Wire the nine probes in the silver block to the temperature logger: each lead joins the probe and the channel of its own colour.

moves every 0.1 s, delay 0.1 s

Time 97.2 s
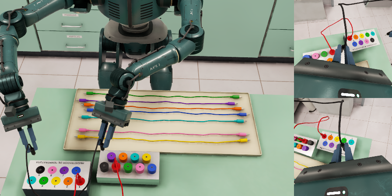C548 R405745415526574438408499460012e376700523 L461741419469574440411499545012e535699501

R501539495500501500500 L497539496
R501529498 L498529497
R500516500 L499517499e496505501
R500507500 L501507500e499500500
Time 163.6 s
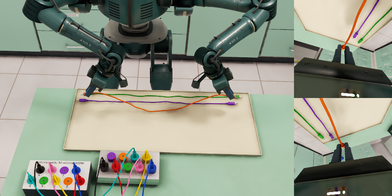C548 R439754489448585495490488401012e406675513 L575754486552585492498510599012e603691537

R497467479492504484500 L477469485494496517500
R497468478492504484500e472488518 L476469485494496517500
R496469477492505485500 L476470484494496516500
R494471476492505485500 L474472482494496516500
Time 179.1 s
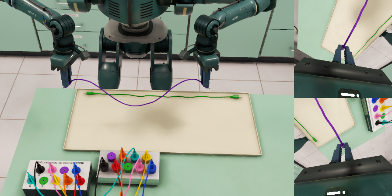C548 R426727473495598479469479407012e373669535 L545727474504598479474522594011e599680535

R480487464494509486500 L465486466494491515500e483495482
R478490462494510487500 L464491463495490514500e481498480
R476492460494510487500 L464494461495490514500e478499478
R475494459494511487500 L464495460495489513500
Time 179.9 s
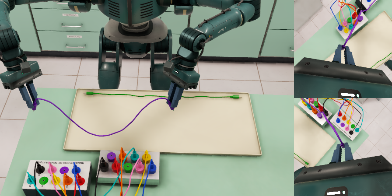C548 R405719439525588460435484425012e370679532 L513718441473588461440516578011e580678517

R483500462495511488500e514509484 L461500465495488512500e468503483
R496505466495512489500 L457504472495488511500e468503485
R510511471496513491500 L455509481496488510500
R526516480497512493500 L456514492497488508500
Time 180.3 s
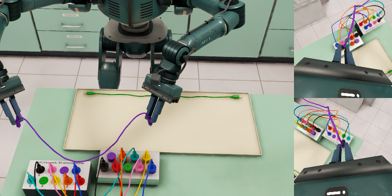C548 R398719423532580449421492439012e376684525 L496718426466580450425508565011e566680509

R538521489498511495500 L458517502498489505500
R544523495499510496500 L460518509499490504500
R543523498500509497500e511497493 L463518511500491503500e473498495
R537519499500507497500e512495493 L470515510500493502500
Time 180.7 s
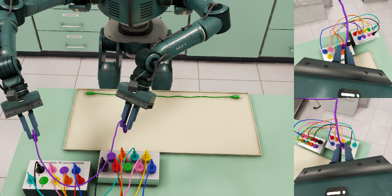C548 R413728417529575441412497453012e379686522 L477725426467575443414502552011e553681505

R527513499500505498500 L479511507499495502500
R514507500 L489506504
R505502500
hold
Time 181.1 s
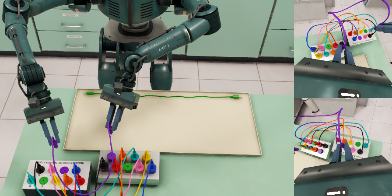C548 R425734416527574439408500460012e384685519 L467730429470574440411500545011e546681504

L500500500
hold
hold
hold
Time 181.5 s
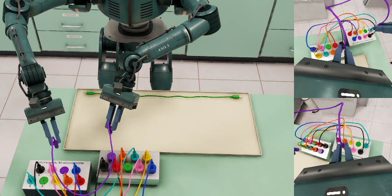C548 R425734416527574439408500460012e384685519 L467730429470574440411500545011e546681504

hold
hold
hold
hold
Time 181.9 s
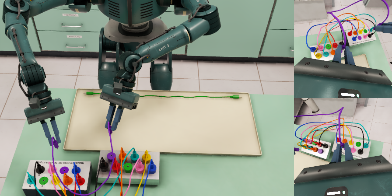C548 R425734416527575439408500460012e384685519 L467730429470574440411500545011e546681504

R501509499 L500510499
R502521498499501501500 L500521498500499500500
R502533496 L498532496
R502538495 L498538496e494518496
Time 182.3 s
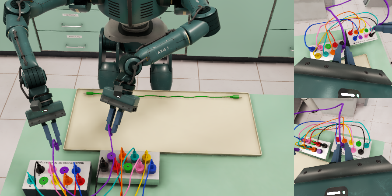C548 R425738416526574438408499461012e384687519 L467735429470574440410500544011e545683503

R501542495 L497541496e491518496
R502540495 L498540496
R501529497 L499529498
R500517499 L499517500
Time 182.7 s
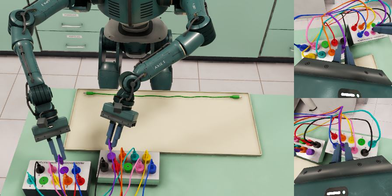C548 R426756414526574438408499461012e387696516 L466752427470574440410500544011e542692501

R500508500 L500508500
R500505500 L500506500
R500504500 L500505500
R500505500 L500506500
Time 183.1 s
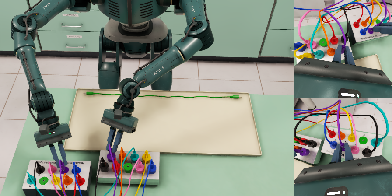C548 R426761413525574438408499461012e388699515 L466757426470574439410500544011e541695501

hold
hold
hold
R499508500501500500500 L501508499501500500500
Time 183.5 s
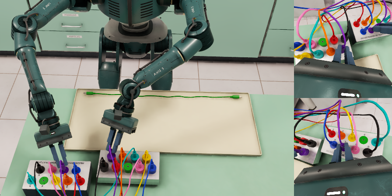C548 R426762413526574438408499461012e388700515 L465758427470574439410500544011e541696501

R499513500e503503498 L501513500
R499517501502500501500 L501515500501500499500
R499518501 L501518501502500498500
R499520501503500501500 L501520501503500498500
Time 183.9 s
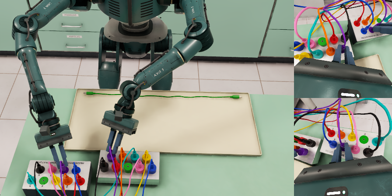C548 R426763413526573437408499461012e389700515 L466760427470573439410500544012e541697501

R498520502 L501518501
L501518501504500498500
R499517502 L501517501
R499511501 L501511500503500499500
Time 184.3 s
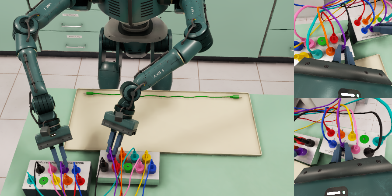C548 R426764413526573437408499461012e389701515 L466761427469573439410500544012e541698501

R499506501503500501500 L501505500
R499501500 L500501499502500499500
R499498500 L500497499
R499498500501500500500
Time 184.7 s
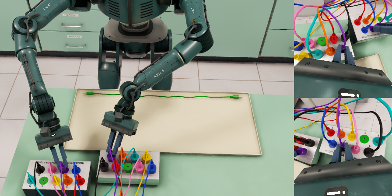C548 R426764413526574438408499460012e388701515 L466761427470574440411500545012e541698501

hold
hold
R500499500 L500499499
R500501500500500500510 L500501499499500500510
R500502500500500500506 L500501499499500500506
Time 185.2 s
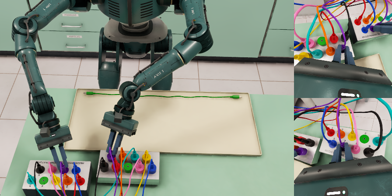C548 R426764413526575439408499460012e388701515 L466761427470575441411499545012e541698501

hold
R500501500
R500499502 L501500502
R497492508501499502500 L504492508501501499500e506488501
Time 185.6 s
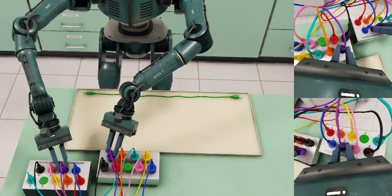C548 R426765413526575439408499460018e389701515 L466761426470574440410500545018e541698501

R493482516502498504500 L508482515502502496500
R489472525504496506500e481470514 L512472524504504494500
R488467532505495508500 L516467531505505492500
R491471536507493510500 L523470533506506490500
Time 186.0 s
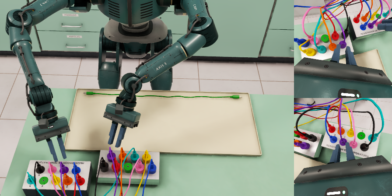C548 R423757420524578442410496457018e383693518 L469754433472578443412503548018e546690502

R495479538509492512505 L528477533507507489505
R501488536509492512500 L533487531508508487500
R505495533509492513500e501481505 L537496529509509486500e522485510
R508500532509491513500e506482501 L539501527510509486500e521488510
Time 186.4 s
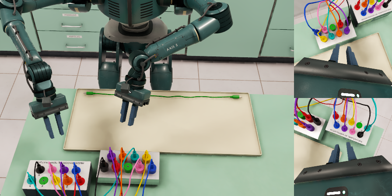C548 R421747436516587453416487447023e377682525 L481743447480586453419512557023e557680506

R510503532509491513500 L541503526510508486500e521492510
R510504532510491513500 L541504525509508486500e520494510
R510504532510491514500 L540504525509509486500e518494510
R509504532510492514500 L540505525509509485500e517495509
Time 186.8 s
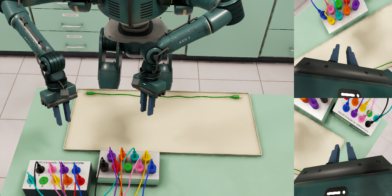C548 R425748450503594466427479434023e380675525 L498744458494594467430520569023e566675511

R509505531509492513500 L541506525509509485500e516496509
R509506531509491513500e511499494 L541507525509508486500e515496509
R509507531510491513500e511503492 L540507525509508486500e515497510
R509508531510492513500 L540509525509509486500e514499509
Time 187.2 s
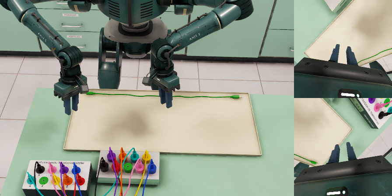C548 R429750463487597479442475423023e385672523 L516746469511597479445524580023e574673515

R509509531509492514500 L540510525509509486500e513500508
R509510531509491514500 L540511525509508486500e511501507
R509511531509491513500 L540512524508508486500e513502508
R509513531510492513500 L540514524508509486500e517513507
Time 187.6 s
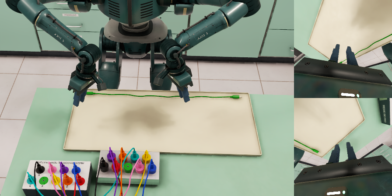C548 R433754477469594490457476413023e393670519 L533751480529595489461522589023e580673519

R510514530510492513500 L540515524509509486500e516515506
R510515530509491513500 L540517524509508486500e516517506
R509515530509491513500 L540517524508508486500e516519507
R509515531509492513500 L540518524508509486500
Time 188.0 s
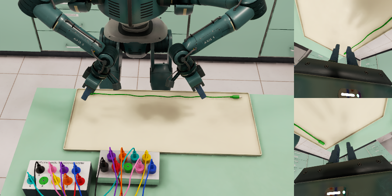C548 R437760490451587497474482405023e405671514 L551757491548588496478517596023e587679522

R509515530509492513500 L540518524509509486500
R509515529509491513500 L539517523509508486500
R509515528509492513500 L538516522508508486500e512517508
R508512524508493511500 L532513519507507489500e512517509
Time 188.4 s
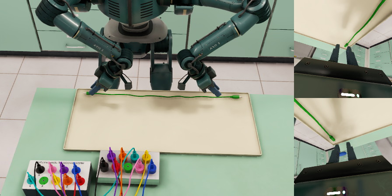C548 R441766504435576501489492401023e420677510 L569765501565576499494507600023e593685526

R506509518506495508500 L523510514505505492500
R503505509 L512505507502503495500
hold
R500500500500500500500 L500500500
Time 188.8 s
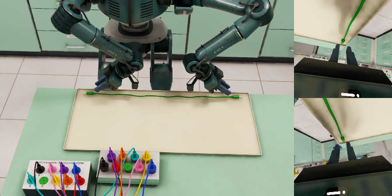C548 R444770512426567502497500400023e430683508 L579770507574567498502500600023e597690529

hold
R499500500500500500497 L501501500500500500496
R495503500 L505503500
R490506500 L510506499e509508509
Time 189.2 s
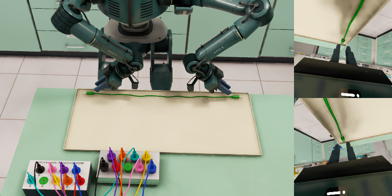C548 R444771512426567502497500400020e430683508 L580770507574567498503500600019e597690529

R486510499 L515509499e512513513
R485512499 L517512499500501500500e512514514
R488512500 L512512499e508514510
R494511500 L506511500e504512505
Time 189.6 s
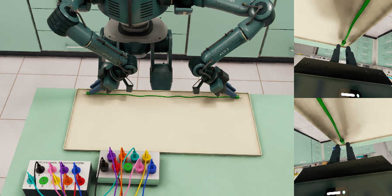C548 R438775511426567502497500400020e426685508 L586774507574567498503500600019e601695533

R498509500 L502510500e502507501
R500508500 L501508500e500508500
R500505500 L500505500
hold
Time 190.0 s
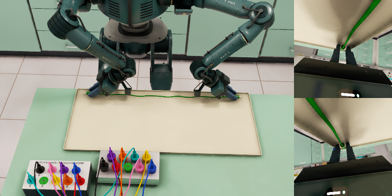C548 R437778511425567502497500400020e426688507 L587778507575567497503500600019e602699535

hold
R500502500500500500480 L500502500501500501481
hold
hold
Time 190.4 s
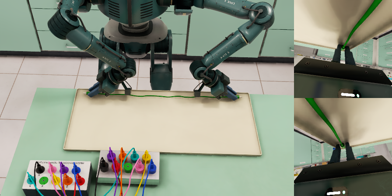C548 R437778511425566502497500400013e426688507 L587778506574567498503500600012e602699535

L500502501500500500500
hold
hold
R503490499499500496500 L497491501500500503500e508500511
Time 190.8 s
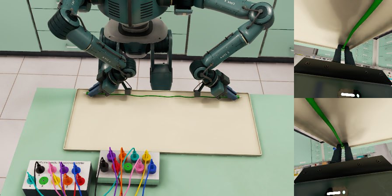C548 R437778512425566502497500400012e426688507 L587778506575566497503501600012e602699534

R506478498498500493500 L493478501499500506500e513498520
R507464496497501490500 L488464497497499510500
R506457491495502488500 L483457493496498513500
R501459484494503486500e463464517 L479459487495498515500
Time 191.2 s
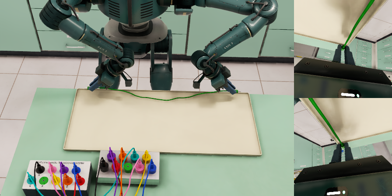C548 R439767510434575500496496400012e420679509 L583767506566575496502504600012e606698541

R497464479493503484500e458470520 L476464483495497516500e502485508
R495466476493503483500e455477522 L474467481495497517500e500485503
R494467475493504484500e457483523 L474467479494497517500e499487502
R494467474493504484500e460489524 L475468479494496517500
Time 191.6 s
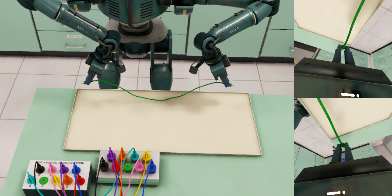C548 R438751501454589494489487401012e402666518 L572750498546588491496512599012e608692546

R494467473493504484500e462493524 L474468479494496517500
R493468472492504483500 L473469477494496517500
R491470471492505484500 L472470475494496517500
R489473469493506484500 L471473473494495516500
